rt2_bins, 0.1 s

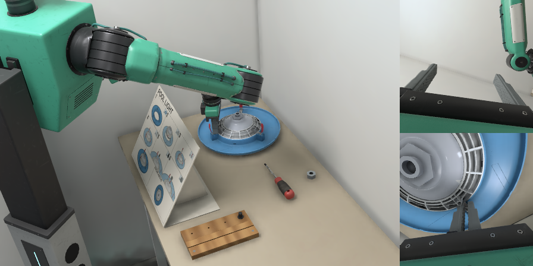R 554 -251 48, 0 -1 -100, -93 -38 1, 7. L 412 -59 407, 57 -78 27, 14 -23 -96, 110. Base. Camera -864 -1083 1202, 69 44 -58, 47 -88 -10

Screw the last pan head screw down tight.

0 129 128 128 128 128 142 224 128 128 128 128 128 128 0 128 128 128
